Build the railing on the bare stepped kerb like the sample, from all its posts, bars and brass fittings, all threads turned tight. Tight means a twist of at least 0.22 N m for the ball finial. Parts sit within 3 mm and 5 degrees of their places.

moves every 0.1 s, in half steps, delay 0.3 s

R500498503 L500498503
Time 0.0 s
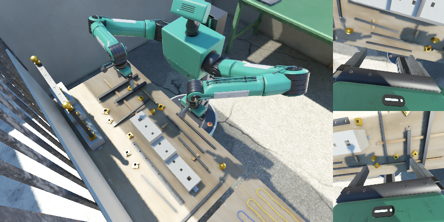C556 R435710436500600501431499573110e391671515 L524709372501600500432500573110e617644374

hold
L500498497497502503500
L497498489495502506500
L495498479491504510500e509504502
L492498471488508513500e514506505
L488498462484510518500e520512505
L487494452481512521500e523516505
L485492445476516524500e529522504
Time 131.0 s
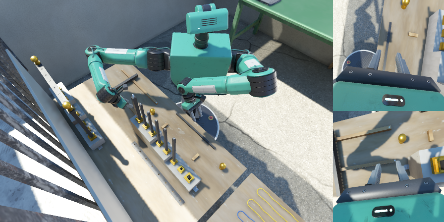C556 R436743421538586533566500425040e381704489 L538741391533586462424501435040e588644374

hold
hold
R490494526 L500508503
R476490556 L500522503
R464500584e531516599 L499548504
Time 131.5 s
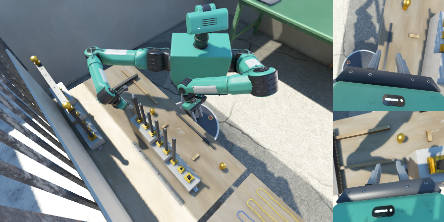C556 R436743420537586534567500425040e381704487 L538741391534586463425501434040e589644374

R456514601e544488627 L499572504
R451526610500500500500e558460635 L499580504
R451528610e567432626 L500572503500502503500
R451530610e573404610 L501560501
R451532610e575386587 L501544501
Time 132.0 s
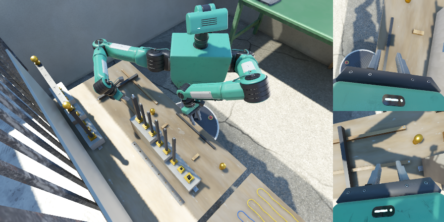C556 R425746443538586533566500425040e391704516 L537756392534586463425501434040e581653371

R450534608e574408573 L501522501
R452536605e566430552
R458538594e553446537
R465534577e538470527
R476532556
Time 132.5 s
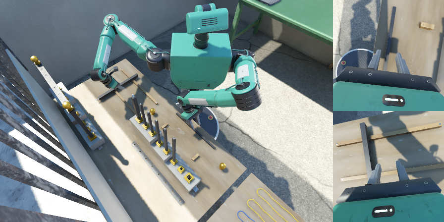C556 R413754469538586533566499425040e408683537 L537766392533587463424501435040e577660369

R485530537
R494518516
R499504504
hold
R503498503500502500500 L501498501
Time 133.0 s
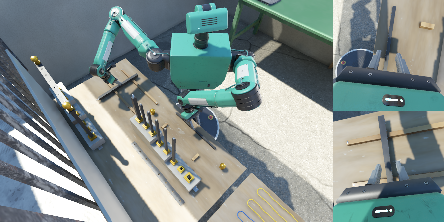C556 R406764485538586533566499425040e418676543 L537766392533587463424500435040e577660369

hold
hold
R503498500
hold
R501498499
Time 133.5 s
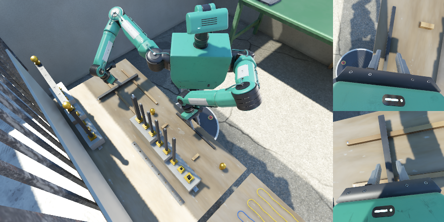C556 R406764485539586533565499424040e418676544 L537766392533587463424501435040e577660369

R501498499
hold
hold
L503526503500500500490
L503554503
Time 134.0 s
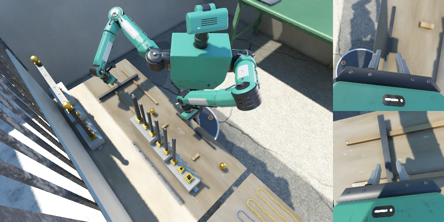C556 R406764485539586533565499424040e417676543 L537766392533587463424501435040e577660369

L503558503e485560484
L501548501e500568479
L503526500e504546487
L504506501
hold
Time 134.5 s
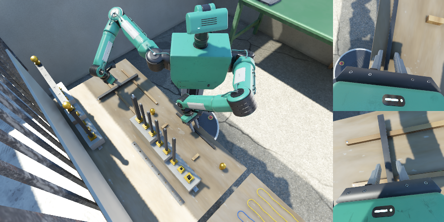C556 R406764485539586533565499424040e417676543 L537776392533587463424501435030e574668367

hold
L501500501500500500470
hold
L501498501
hold
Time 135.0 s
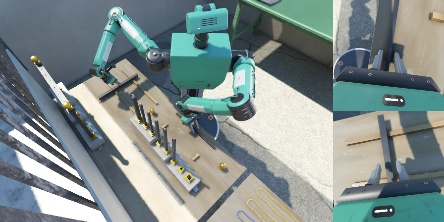C556 R406764485539586533565499424040e418676543 L537779392533587463424501435030e575673365

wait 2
L501472501
L501446501499498501500
L500428494495492509500
L498420485491486519500
L496412469486478530500
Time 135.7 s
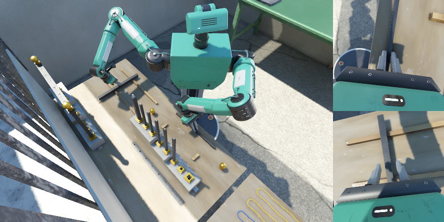C556 R406764485539586533565499424040e418676543 L537777392533587463424501435012e575672365

L494410454485470537500
L493418448486468542500
L492426447488468543500
L492430447489466544500e587476512
L493432445492466544500e581484515
